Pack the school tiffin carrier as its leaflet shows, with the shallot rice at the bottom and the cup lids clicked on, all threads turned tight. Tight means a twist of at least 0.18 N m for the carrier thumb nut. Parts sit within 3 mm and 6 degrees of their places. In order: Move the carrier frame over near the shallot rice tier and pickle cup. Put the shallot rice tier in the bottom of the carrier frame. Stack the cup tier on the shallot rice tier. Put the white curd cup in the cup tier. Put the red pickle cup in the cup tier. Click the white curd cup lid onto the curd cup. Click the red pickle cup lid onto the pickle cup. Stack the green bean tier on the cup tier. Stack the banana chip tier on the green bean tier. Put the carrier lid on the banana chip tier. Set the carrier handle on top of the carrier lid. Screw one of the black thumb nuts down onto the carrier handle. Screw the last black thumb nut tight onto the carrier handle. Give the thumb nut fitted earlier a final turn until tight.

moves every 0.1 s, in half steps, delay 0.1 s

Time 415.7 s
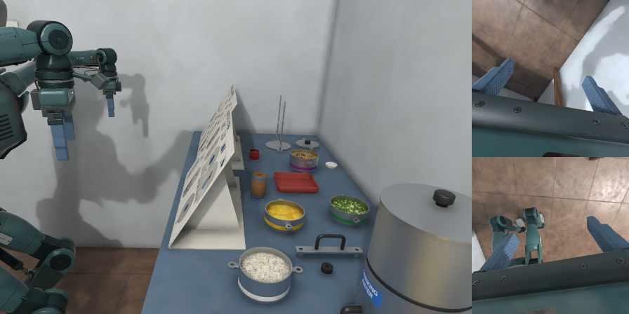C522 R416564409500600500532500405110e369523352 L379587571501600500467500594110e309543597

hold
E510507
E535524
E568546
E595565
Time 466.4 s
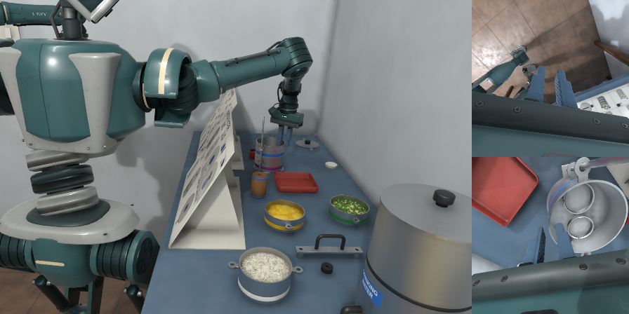C522 R552600537500600500417499555018e539516469 L364552549500600500566500575018e308502501

R502418494498498499500
R517430464498496499500
R532454431500496500505
R540478411500492500500e534536399
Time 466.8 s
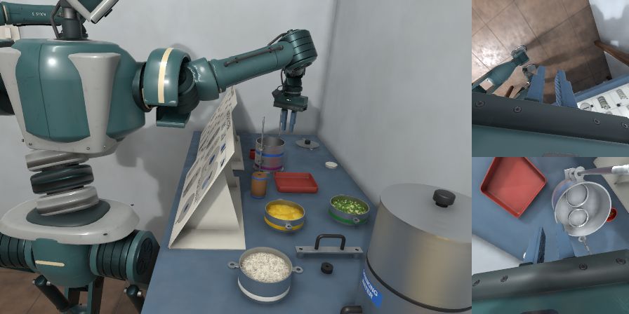C522 R556585530500600500416500554022e542513458 L364552550500600500566500575018e308502501

R541492404500490500500e533570395
R540500406498490499504e527610401
R535502417498488499500e512648423
R534502421498488499500e496650451
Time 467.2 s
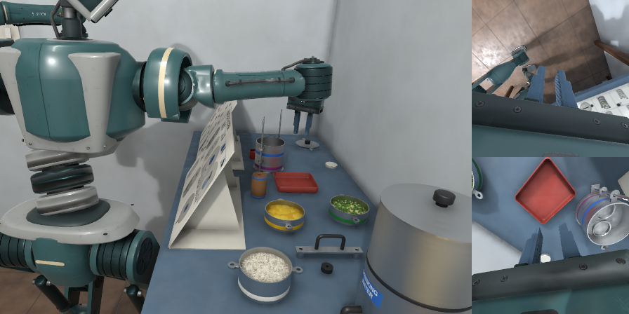C522 R564584511499600501412499547027e547536438 L364552549500600500566500575018e307502501

R537502413498488499504e482626458
R544502395499488497500e478588448
R550502380499484497505e476552430
R552502376496482499500e479518423
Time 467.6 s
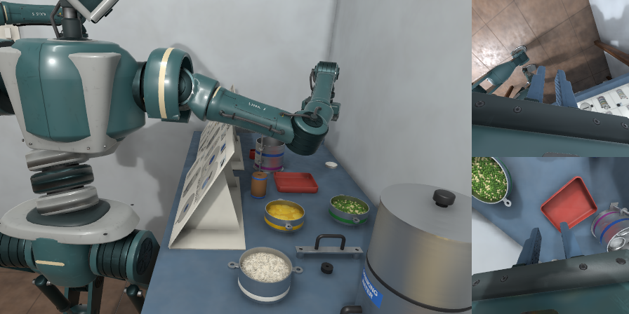C522 R572585489499600501407499538036e543557426 L364552549500600500566500575018e307502501

R552502376496482499505e480496421
R553500379498482499500e478494426
R554498377499480497505
R554498377499480497500
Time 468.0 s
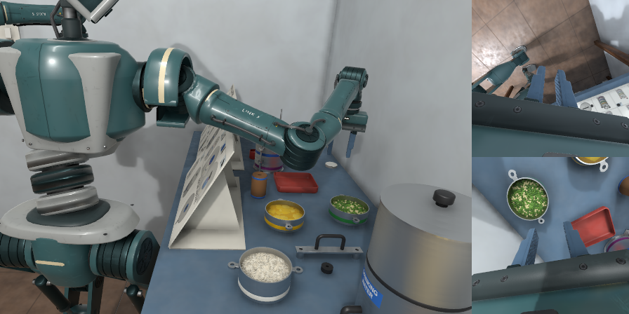C522 R583585463500600501403499525046e538558411 L364552549500600500566500575018e308502501

R554500377498482499505
R554500377498482499500
R553500379499482497504
R553504379497484497500
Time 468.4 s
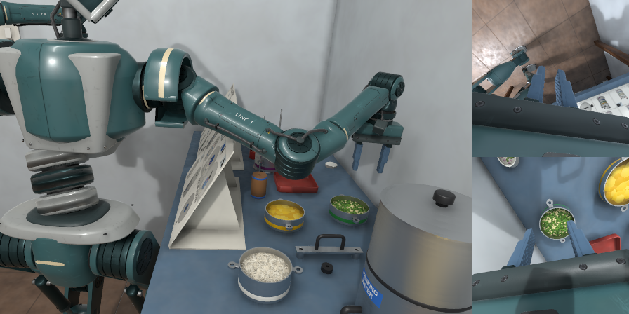C522 R592585440499600501401499513055e535559404 L364552549500600500566500575018e308502501

R552516381497484497504
R550534386499484497500
R544552401499488497500e497502497
R529564432499490497500e497516503
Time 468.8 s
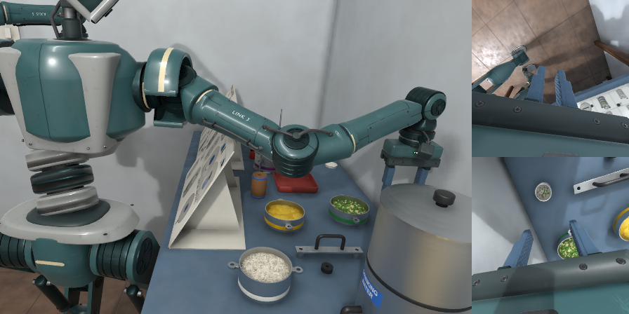C522 R603592413499600501400499501059e533556399 L364552549500600500566500575018e308502501

R517566462498492499500e496518505
R510554480498494499500
R505536493499496497503
hold
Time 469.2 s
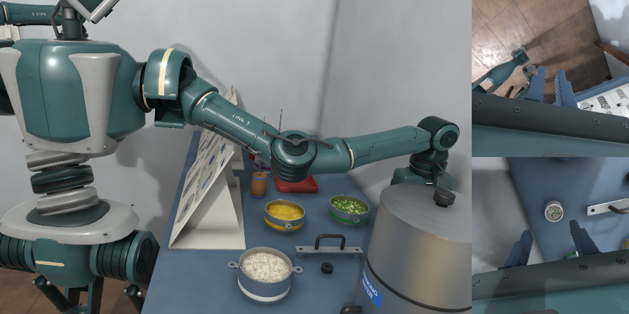C522 R605603408499600500400499496060e532558400 L364552549500600500566500575018e308502501

R501504498
hold
hold
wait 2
R497498501494484500500
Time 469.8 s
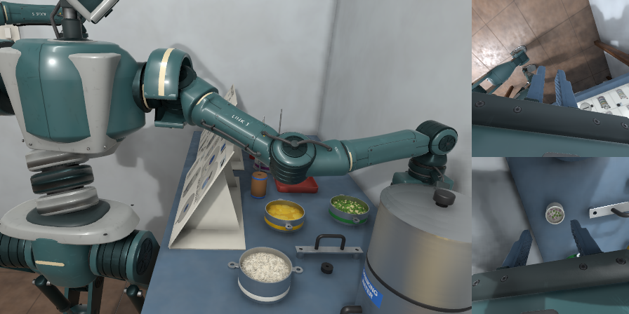C522 R606604408500600500400500496062e532559400 L364552549500600500566500575018e308502501

R496494499486464499500
R495492496479444494500e489508489
R495492496476428490500e480516481
R496494499474414485500e468526472
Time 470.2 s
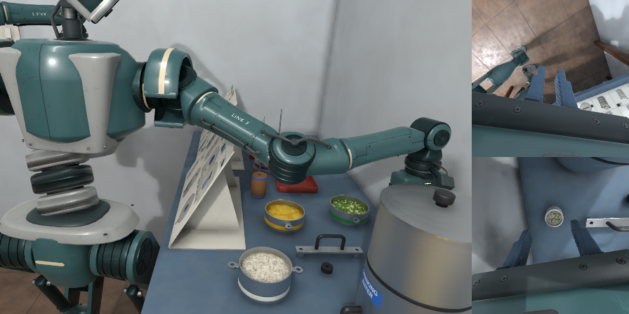C522 R605603407505599489407501464062e529560397 L364552549500600500566500575018e308501501

R498494499472408478500e457530463
R499496502476404473500e443540460
R499498504481406473500e435552468
R500502506487416473500e437546470
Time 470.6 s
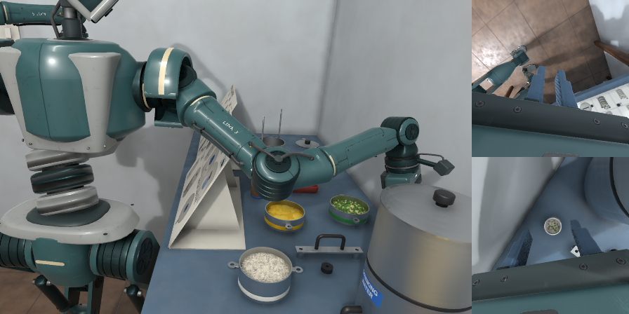C522 R605602407531593483452501412062e518569389 L364552549500600500566500575018e308502501

R499502508493430475500
R498502506496446479500
R499502504499464487500e467512485
R499502504500480494500
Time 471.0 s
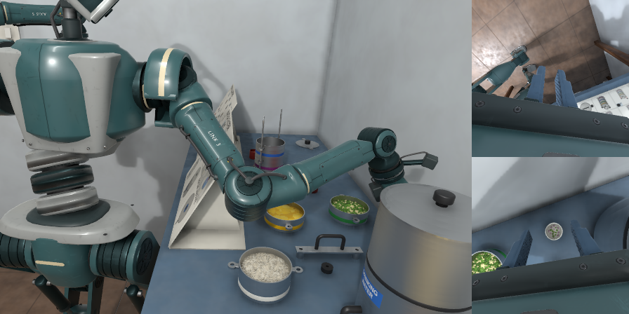C522 R604602409550587497495500400062e509572384 L364552549500600500566500575018e308502501

R501502503
hold
hold
hold
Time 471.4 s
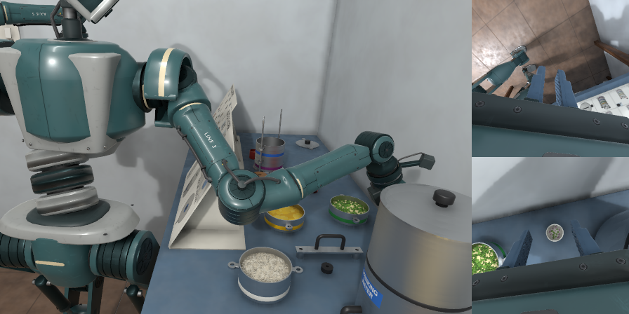C522 R604603409552585502504500400062e507574384 L364552549500600500566500575018e308502501

R500500504 B500500499
R501500513500498500500 B499500496
R504500523 B499501493
R505500530500496500500 B498501490
R507500537500494500500 B498501488
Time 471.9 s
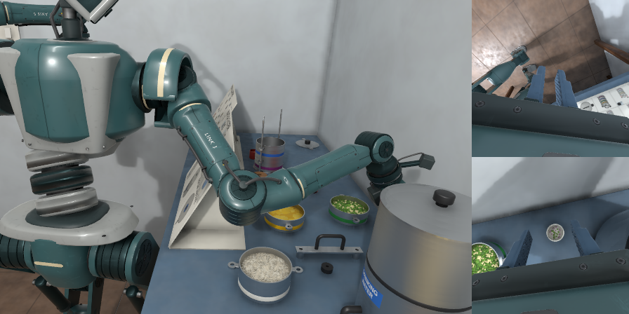C522 R604603410552585502503500400062e508573383 L366552550500600500568500574018e309502502

R507500543500494500500 B498502486
R507500550500494500500e521504518 B497502484
R508500556500494500500e522506521 B497502482
R511500561500492500500e526502522 B497502481
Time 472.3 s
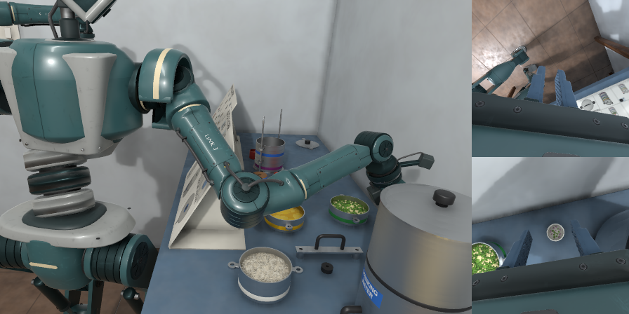C522 R604603410552585502503500400062e509574380 L371552551500600500571500570018e311502506

R511500564500490500500e527498521 B496502479
R510500570500490500500e529498521 B496502478
R511500570500490500500e529498523 B496503477
R512500572500490500500 B496503477
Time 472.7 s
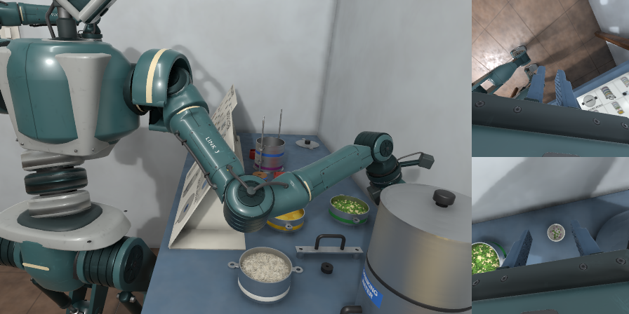C522 R605603410552585502504500400062e511573377 L378552552500600500576500565018e315502511

R511500571500492500500 B496503477
R510500570502492500500 B496502477
R509500570502490500500 B496502478
R510500565500490500500 B496502479
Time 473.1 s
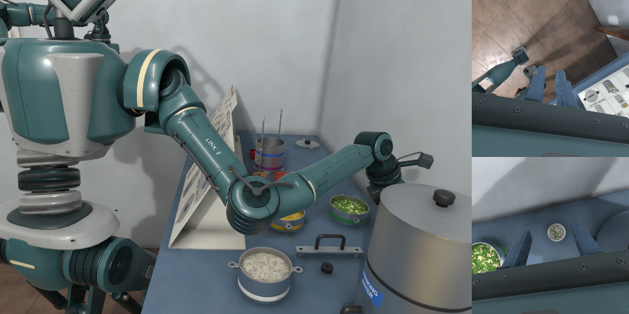C522 R605602410552585502504500400062e512572374 L384552552500600500580500561018e318501515

R509500561500492500500e528496523 B496502480
R509500556500492500500e525500522 B497502481
R507500550500494500500 B497502484
R506498543500494500500 B498502486
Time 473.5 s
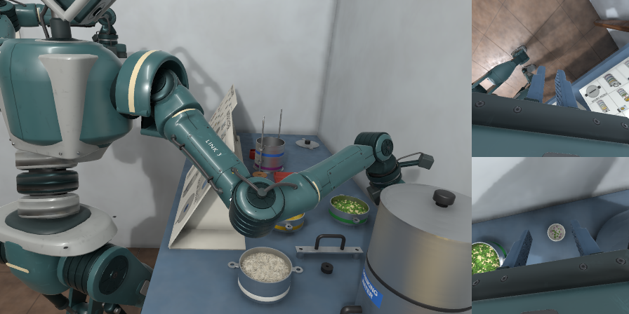C522 R605603410552585502504500400062e513571371 L390552552500600500583500556018e322502519

R506498537500494500500 B498502488
R505500529 B498501490
R504502521502498500500 B498500493
R503500512502498500500 B499500496
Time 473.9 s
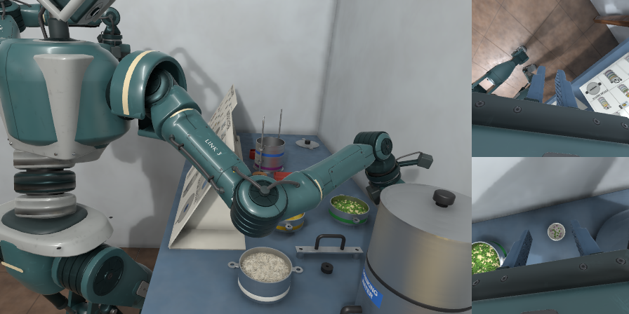C522 R604603410552585502504500400062e514569369 L393552552500600500585500553018e325502521

hold
hold
hold
hold
R500500498501508512500
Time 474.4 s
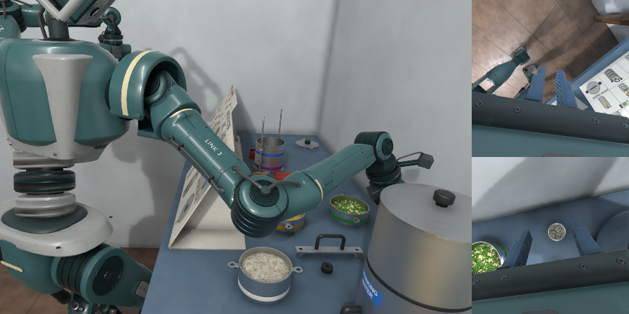C522 R604603410552585502504500400062e514569369 L394552552500600500585500553018e326502521

R500500496500518526500
R500500496503526538500
R498502496504532547500
R498504498508534549500
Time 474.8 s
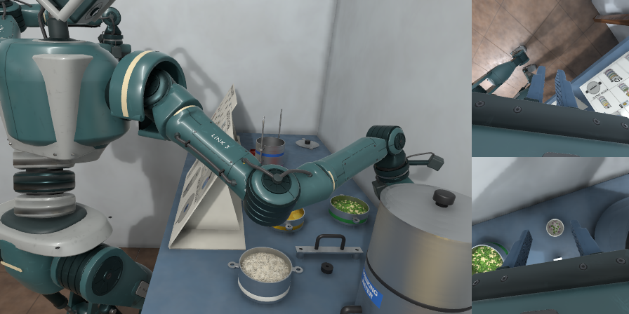C522 R604603410537593498492501400062e521564373 L394552552500600500585500553018e325502521

R498504500510532545500
R498504500509524533500
R498504498506516523500
R500502498503510512500
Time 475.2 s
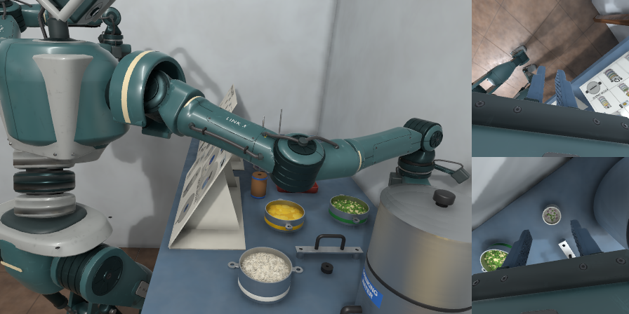C522 R604604409505600499469501405062e531553383 L394552552500600500585500553018e325502521

hold
hold
R500502500
R500504500500498500497
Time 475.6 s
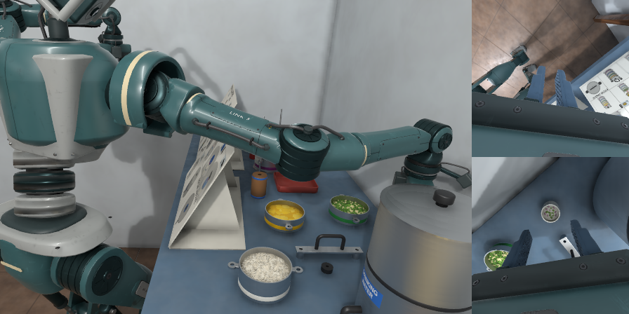C522 R604604409500600500465500406062e533550385 L394552552500600500585500553018e325502521

R500518500
R500534500500500498495
R500554500e498524504
R500566500
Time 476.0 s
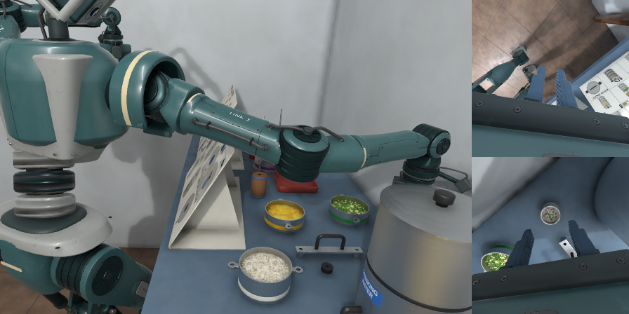C522 R604608409500600500465500406056e533551385 L394552552500600500585500553018e325502521

R500566500
R502558500
R502548500
R502534500500500500497
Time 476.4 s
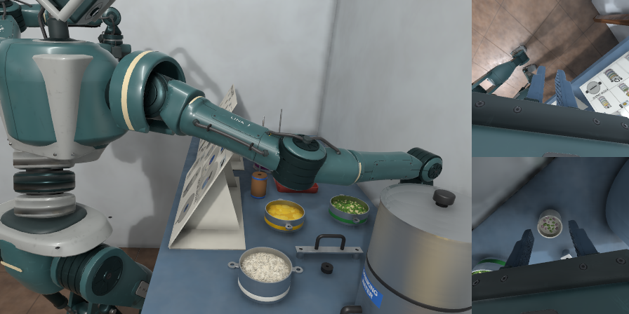C522 R604623409500600500466500406056e533557388 L394552552500600500585500553018e325502521

R500518500500500500497
hold
hold
hold
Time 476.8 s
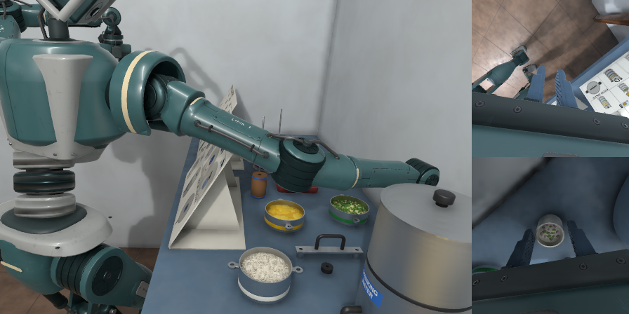C522 R604626409500600500466500406053e533558389 L394552552500600500585500553018e326502521

hold
hold
R500500500500500500475
hold
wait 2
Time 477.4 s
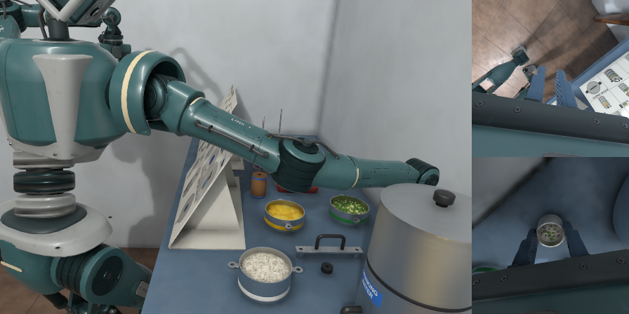C522 R604626409500600500466500406041e533558389 L394552552500600500585500553018e326502521

hold
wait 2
Re504482496
Re508470497
Re506462497
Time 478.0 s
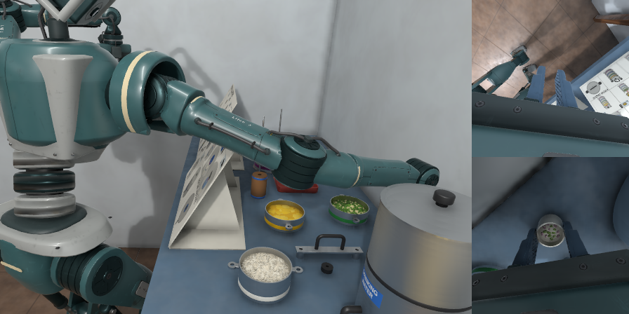C522 R604626409500600500466500406040e533554389 L394552552500600500585500553018e326502521

R500502502e508464501
Re510468505
R498502502e508468505
Re509470507
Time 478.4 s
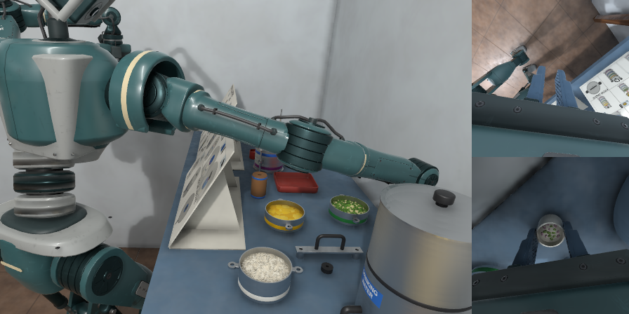C522 R604626409501600500466500406040e535549389 L394552552500600500585500553018e326502521

Re505476507
Re507482509
Re503484506
R500502498e503488506
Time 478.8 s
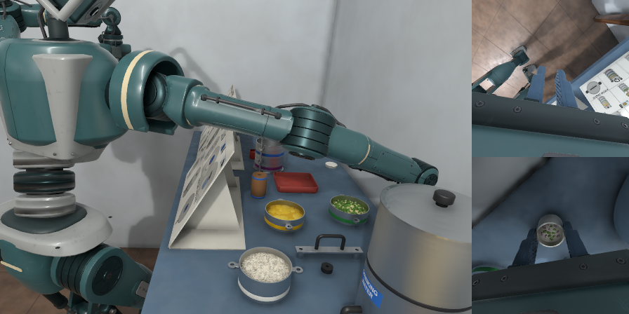C522 R604626409501600500466500406040e536543391 L394552552500600500585500553018e325502521

Re503492506
hold
R500502498
Re502498502
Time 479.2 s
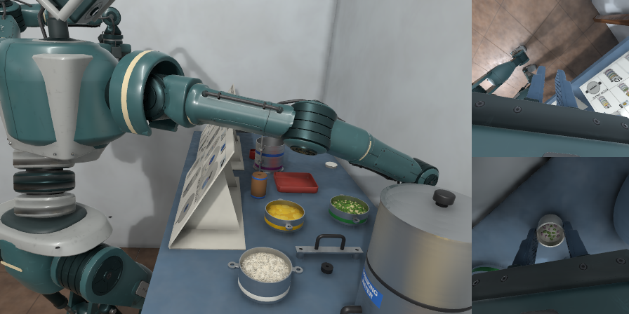C522 R604626409501600500466500406040e537541391 L394552552500600500585500553018e325502521

R500500498
R500482500
R500458502e500460498 Le500500500
R501428514500494500500e500452496
